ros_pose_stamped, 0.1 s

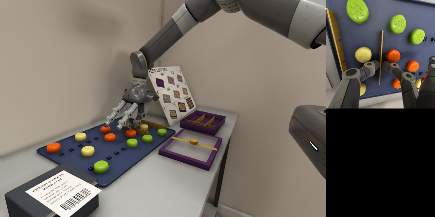R 686 -179 851, 3 19 -98, 16 97 20, 6, tips 0 -15 176, 30 124 157, 0 14 178, -30 124 157. Base. Camera 328 464 1156, 32 -90 -29, -94 -35 6
pose: {position: {x: 0.6859, y: -0.1790, z: 0.8514}, orientation: {x: 0.081, y: 0.992, z: 0.098, w: 0.007}}
gripper: {position: 0.0064}
thumb: {thumb_x: 0.0000, thumb_y: -0.0152, thumb_z: 0.1758}
index: {index_x: 0.0303, index_y: 0.1243, index_z: 0.1571}
middle: {middle_x: 0.0000, middle_y: 0.0144, middle_z: 0.1779}
ring: {ring_x: -0.0303, ring_y: 0.1244, ring_z: 0.1569}
base: {forward: 0.0000, left: 0.0000, turn_left: 0.000}

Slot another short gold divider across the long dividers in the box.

pose: {position: {x: 0.6856, y: -0.1797, z: 0.8504}, orientation: {x: 0.081, y: 0.992, z: 0.098, w: 0.008}}
gripper: {position: 0.0000}
thumb: {thumb_x: 0.0000, thumb_y: -0.0102, thumb_z: 0.1759}
index: {index_x: 0.0303, index_y: 0.1244, index_z: 0.1576}
middle: {middle_x: 0.0000, middle_y: 0.0104, middle_z: 0.1779}
ring: {ring_x: -0.0303, ring_y: 0.1237, ring_z: 0.1578}
